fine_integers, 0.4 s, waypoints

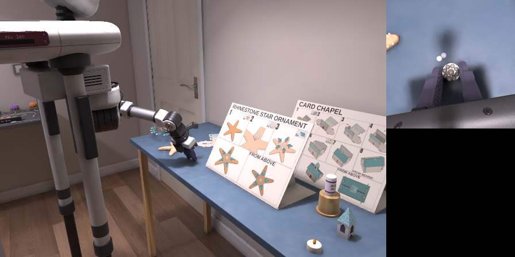R 655 33 15, 46 3 -89, 8 -100 0, 25. Base. Camera -177 -952 555, 62 72 -30, 75 -66 -4
65512,3273,1531,-30351,-1287,-7351,2494,0,0,0

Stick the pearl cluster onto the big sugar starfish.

65637,3790,2981,-30316,-1486,-7342,11,6,2,0
